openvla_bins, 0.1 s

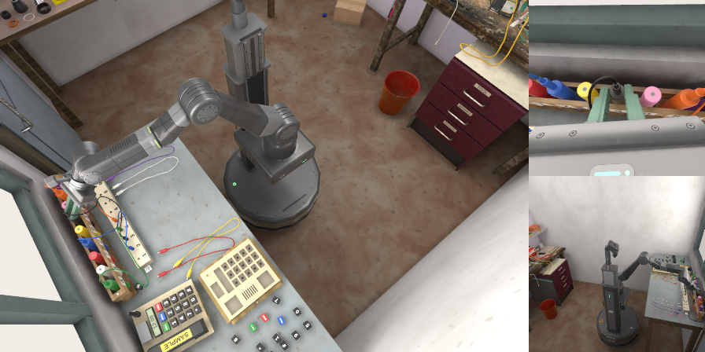R -624 118 1065, -47 77 43, -73 -61 31, 21. Base. Camera 1155, -2 -41 -91

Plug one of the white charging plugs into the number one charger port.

134 121 127 128 130 129 48 128 128 128
